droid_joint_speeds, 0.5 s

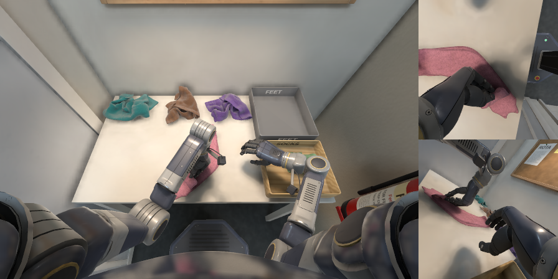R joints 49 -2 -17 89 71 -90 -93, 406 -160 882, 29 50 -82, 42 70 57, 45, tips 15 16 124, 21 77 125, 4 77 125, -12 77 121, -28 79 109. L joints -29 21 -2 78 -3 -109 -19, 349 66 834, -49 55 -67, -44 51 74, 0, tips 16 -38 125, 22 -51 126, 4 -49 126, -13 -47 122, -28 -49 110. Torso joints 661. Base. Head 0 58. Camera 102 -1 1508, 53 0 -85, 0 -100 0

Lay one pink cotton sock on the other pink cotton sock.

[0.00, 0.00, 0.00, 0.00, 0.00, 0.00, 0.00, 0.53, 0.000, 0.000, 0.000, 0.000, 0.000, 0.000, 0.000, 0.000, 0.000, 0.000, 0.000, 0.000, 0.000, 0.000, 0.000, -0.01, 0.02, 0.00, -0.06, 0.01, 0.06, 0.02, 1.00, 0.000, 0.000, 0.000, 0.000, 0.000, 0.000, 0.000, 0.000, 0.000, 0.000, 0.000, 0.000, 0.000, 0.000, 0.000, 0.000, 0.000, 0.000, 0.000, 0.00, 0.00]
